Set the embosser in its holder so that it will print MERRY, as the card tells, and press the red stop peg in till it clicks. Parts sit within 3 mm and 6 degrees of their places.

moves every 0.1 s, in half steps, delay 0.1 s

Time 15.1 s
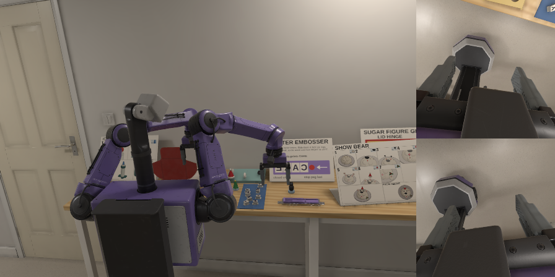C517 R559658577500600500599500485094e491575536 L473641613500600500599500485094e407586561

hold
L491500492
L480500481
L456500457
L430498431
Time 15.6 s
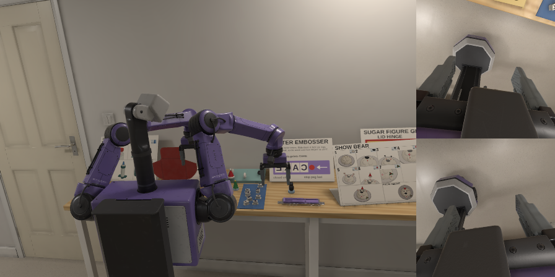C517 R559659577500600500599500485094e491575536 L471642611500600500599500485094e406585560

L409498412e402434435
L398498401e378446448
L409498412e381468471
L431500435e400488492
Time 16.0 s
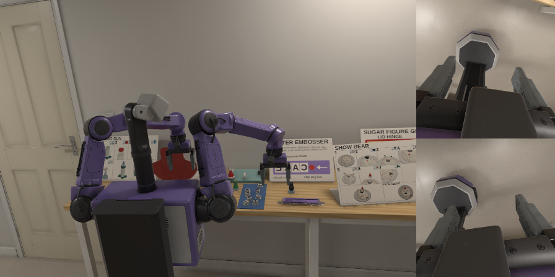C517 R559658576500600500599500485094e491575536 L456642597501600501599499485094e391574551

L459500462e438500504
hold
hold
hold
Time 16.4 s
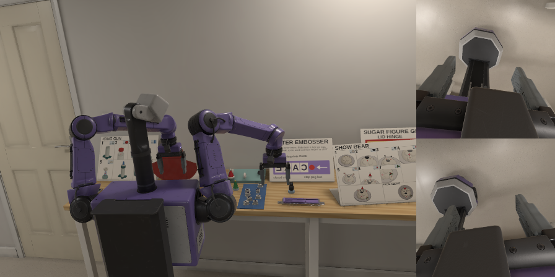C517 R559659577500600500599500485094e491575536 L449642590500600500599500485094e377573549

hold
hold
B504500497
B515500491
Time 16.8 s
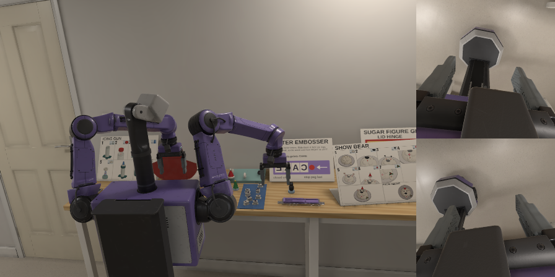C517 R559658577500600500599500485094e491575536 L449641590500600500599500485094e377573550

B530500481
B544499472
R503506510 B555498464
R504504505 B562498459
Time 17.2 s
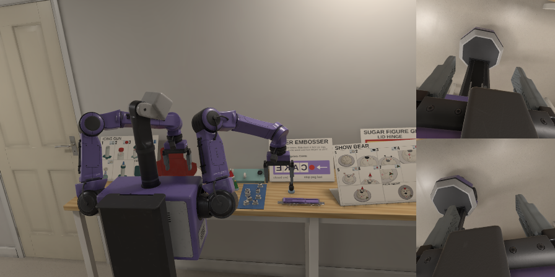C517 R565658582500600501598500479094e494575543 L456641601500600500598500480094e381573562

B565497459
B564498459
B559498463
B549499470
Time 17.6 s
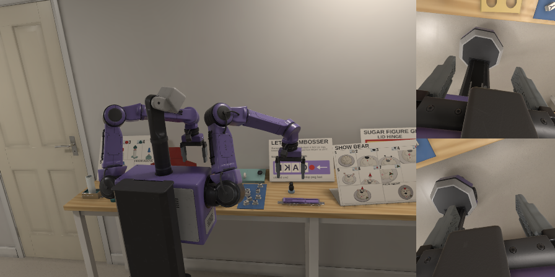C517 R580659592500600500595500469094e504575561 L474642624500600500595500469094e394573593

B536499477
B520499487
R496496493
hold
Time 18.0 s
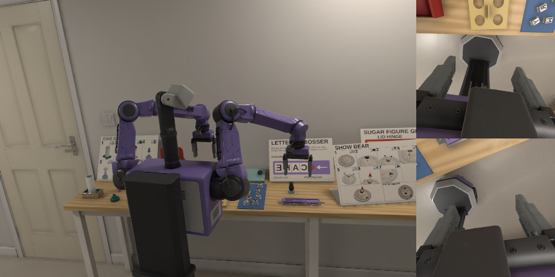C517 R588659597500600500593500463094e512575571 L484642635500600499593500463094e404573611

hold
L498500501
R502502506
hold
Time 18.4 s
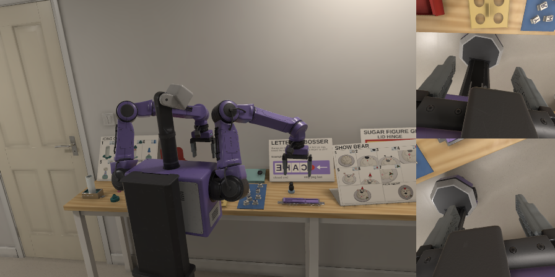C517 R587658596500600500593500463094e511575571 L483641634500600500593500463094e404573610

hold
hold
hold
hold
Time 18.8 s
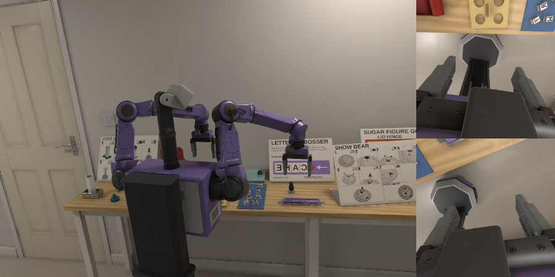C517 R587658596500600500593500463094e511575571 L483641634500600500593500463094e404573610

hold
R493510512500492500460 B500500500
R483520528500484500460
R463540557500470500460
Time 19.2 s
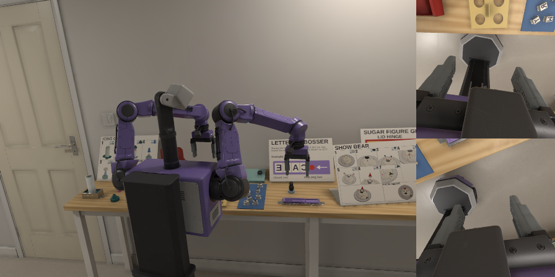C517 R586659597500600500594500465061e511575571 L483642634500600500593500463094e404573610

R444556579500460500477e494508516
R424568596500452500500e498504509
R412572597500452500500e508500500
R400572592500454500500e512500497
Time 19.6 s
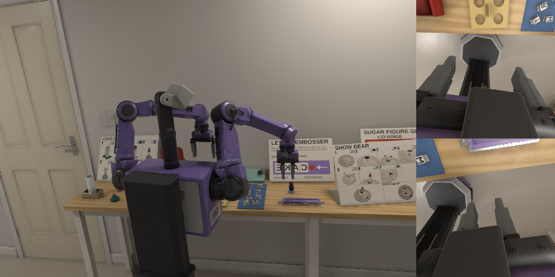C517 R577669610500600500599500488031e511577574 L483642634500600500593500463094e404573610

R392572586500456500500e513502502
R384572580500458500500e512504507
R380572573502462501500e510508514
R375574564502464501500e510512518
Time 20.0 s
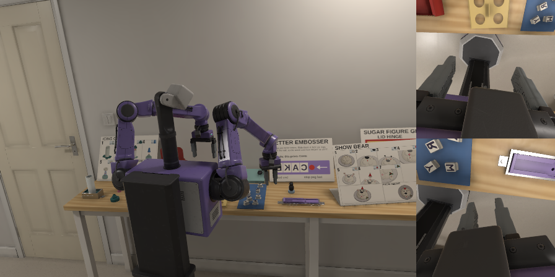C517 R558681625501600499599500514031e512577575 L483641634500600500593500463094e404573610

R374576554502466501500e512516526
R380580544502468501500e510522535
R393584534501472502500e510528541
R427576522501480502500e513530538
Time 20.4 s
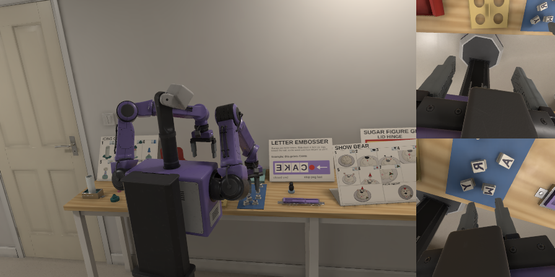C517 R538695634500600500594500533031e514580579 L483641634500600500593500463094e404573610

R460560512e515526531
R487534504e511514517
R496516501e507506508
R500504500502500499500
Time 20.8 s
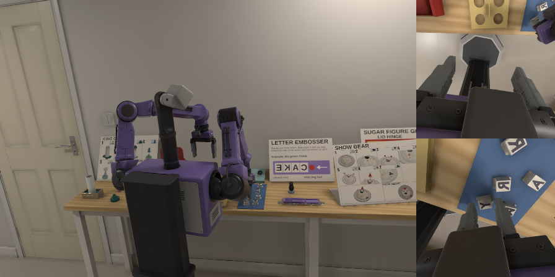C517 R530704636500600499592501539031e515585585 L483642634500600500593500463094e404573610

hold
hold
R500508500
R498518501500498500500
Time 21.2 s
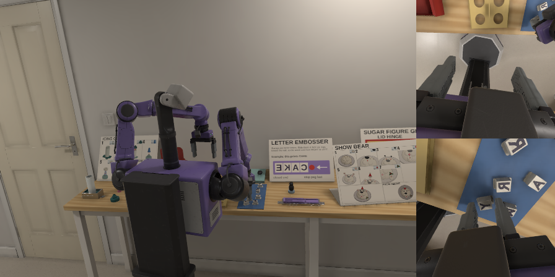C517 R530705636500600500592500539031e515585585 L483642634500600500593500463094e404573610

R498524499
R498524501
R500514500
R500508500500500500469
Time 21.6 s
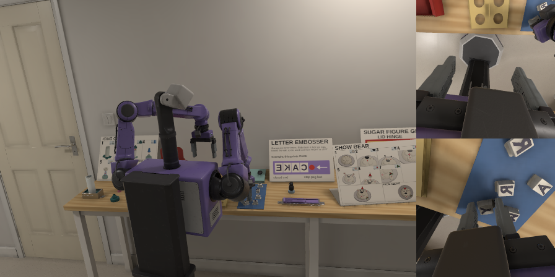C517 R530708636500600500592500540031e516586587 L483642634500600500593500463094e404573610

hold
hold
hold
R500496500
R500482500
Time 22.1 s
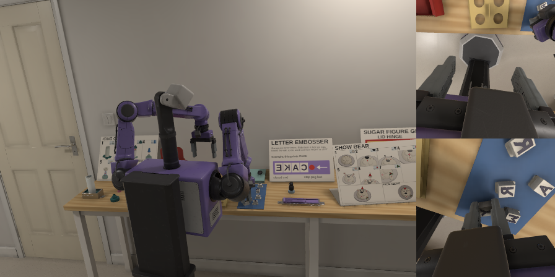C517 R530709636500600500592500540021e516587588 L483642634500600500593500463094e404573610

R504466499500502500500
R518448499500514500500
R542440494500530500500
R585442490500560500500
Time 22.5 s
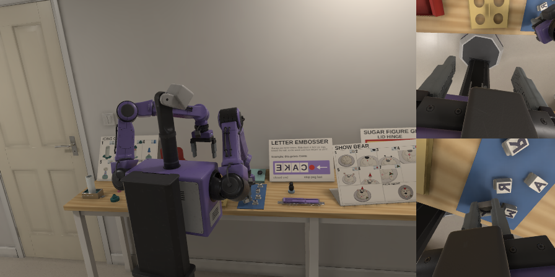C517 R531704636500600500592500538021e516585585 L483642634500600500593500463094e404573610

R623450484500586500500
R651462482500604500500
R663474479500610500500
R667486478499612498500
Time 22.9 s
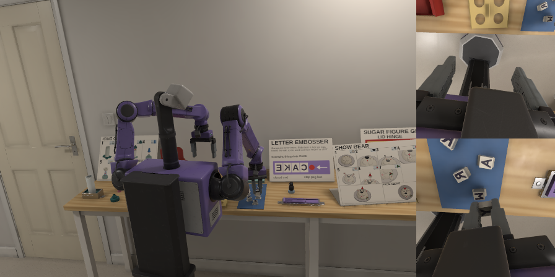C517 R548695634499600500600501496021e520582581 L483642634500600500593500463094e403573610

R667492478499612498500
R667500478499612498500e558544533
R668506477499612498500
R668512477499610498500
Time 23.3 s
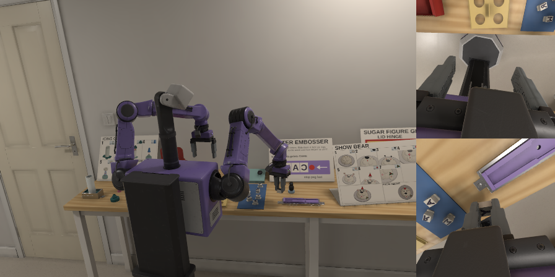C517 R577693630499600500576501435021e530587584 L483642634500600500593500463094e403573610

R667518478499610498500
R665524478499608498500
R654530479499602498500
R623538484501582498500
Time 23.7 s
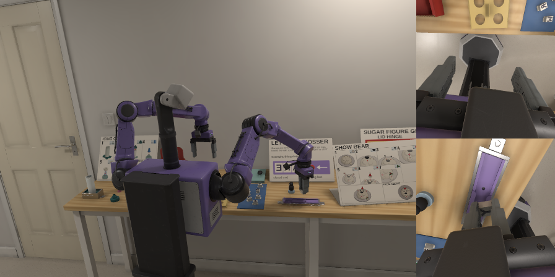C517 R605696626499600500520500402021e544598589 L483642634500600500593500463094e403573610

R584544488501556498500
R543548496501530498500
R516542499
R503530503
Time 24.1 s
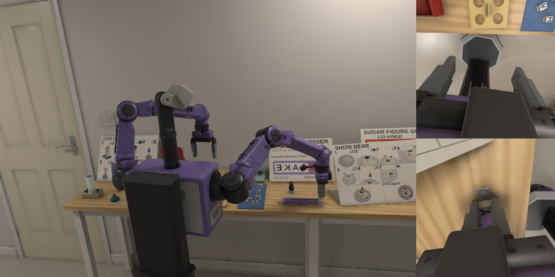C517 R623703623499600500480500402021e556611589 L483642634500600500593500463094e403573610

hold
hold
hold
hold
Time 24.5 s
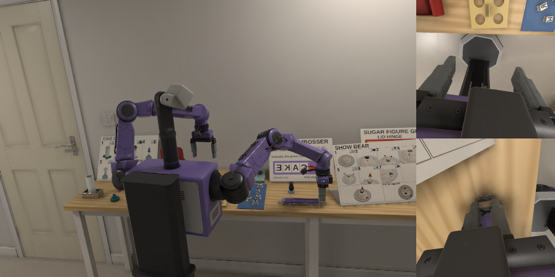C517 R623706624500600500479500402021e557614590 L483642634500600500593500463094e404573610

R488500501
R476500505
R463500509
R453502510
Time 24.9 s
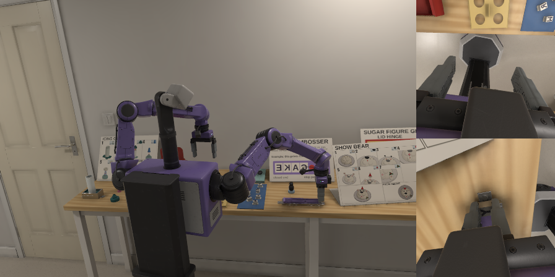C517 R621707624500600500479500402021e556613590 L483642634500600500593500463094e404573610

R438502514e454476520
R425504514
R418502518
R413500517
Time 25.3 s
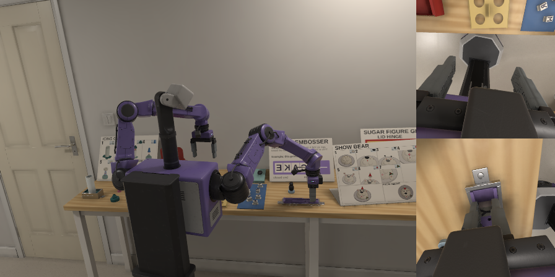C517 R611707627500600500479500402021e549608593 L483642634500600500593500463094e404573610

R411500518
R413500517
R413502517
R415500517
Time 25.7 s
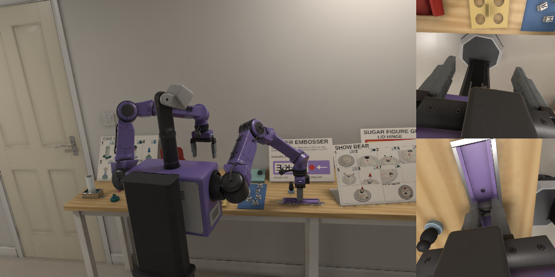C517 R596707630500600500479500402021e539603595 L483642634500600500593500463094e404573610

R427502515
R443500513
R465500508
R480500504
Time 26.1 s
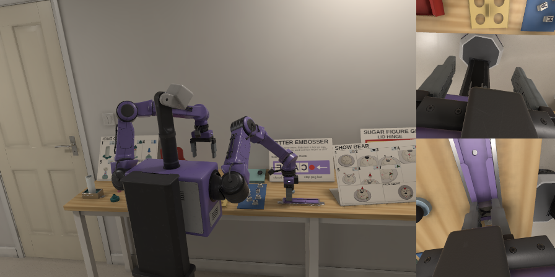C517 R584707632500600500479500402021e530600596 L483642634500600500593500463094e404573610

hold
R496500501
hold
hold
R498500501500500500510
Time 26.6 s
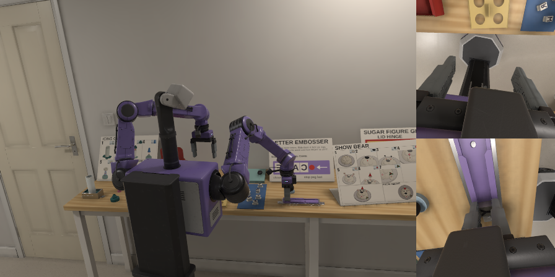C517 R582707633500600500479500402021e528599596 L483642634500600500593500463094e404573610

hold
hold
hold
R500492500
R500478500
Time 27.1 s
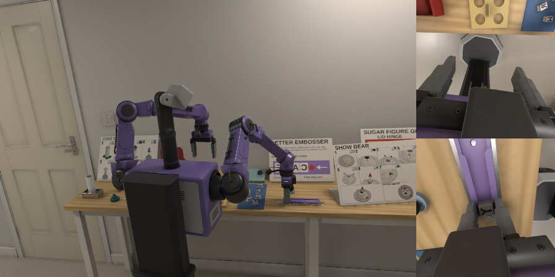C517 R582707633500600500479500402031e528599596 L483642634500600500593500463094e404573610

R488462503500484500500e481482491
R469450509500460500500
R444450517500430500500
R423458523500404500500
